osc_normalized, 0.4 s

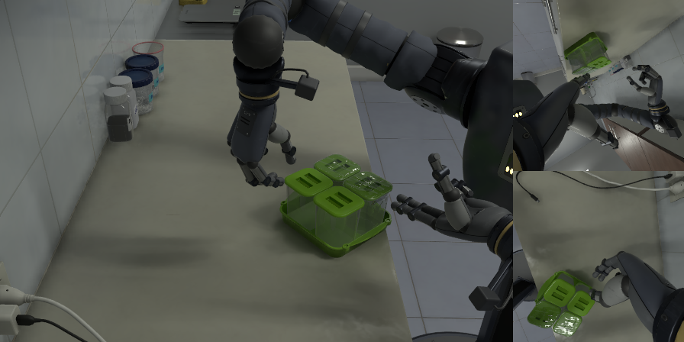R 412 -289 184, -61 5 -79, 79 -6 -61, 23, tips 15 27 124, 23 66 126, 6 66 125, -10 40 66, -21 39 60. L 330 -94 232, 1 -81 59, 28 57 78, 96, tips 20 13 123, 27 -143 98, 5 -154 102, -10 -38 59, -24 -37 54. Camera 981 257 710, -57 -60 -56, -73 69 0

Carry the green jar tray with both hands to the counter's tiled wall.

[0.000, 0.000, -0.034, 0.000, 0.000, 0.000, 0.51, 0.000, 0.000, 0.000, 0.000, 0.000, 0.000, 0.000, 0.000, 0.000, 0.000, 0.000, 0.000, 0.000, 0.000, 0.000, -0.001, 0.000, -0.033, -0.006, -0.003, 0.002, -1.00, 0.000, 0.000, 0.000, 0.000, 0.000, 0.000, 0.000, 0.000, 0.000, 0.000, 0.000, 0.000, 0.000, 0.000, 0.000]
